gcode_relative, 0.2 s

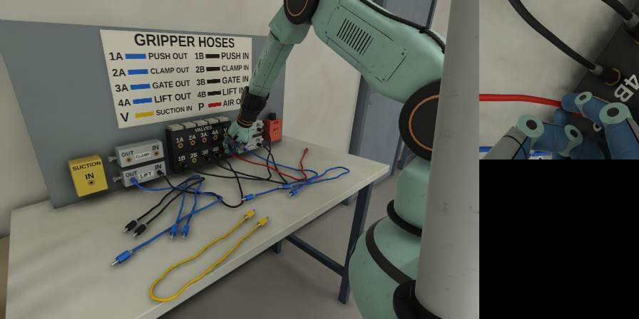R 645 -86 62, 45 1 -89, 89 1 45, 18, tips 0 28 100, 9 7 147, -8 9 148. Base. Camera -104 485 413, 72 -58 -37, -63 -78 -1

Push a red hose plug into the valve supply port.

G91 G1 X0.0 Y0.0 Z0.0 A0.0 B0.0 C0.0 S28.8
M100 (index) 2.4 5.4 0.4
M100 (middle) -1.8 2.9 -0.6
M100 (base) -0.4 0.0 0.0
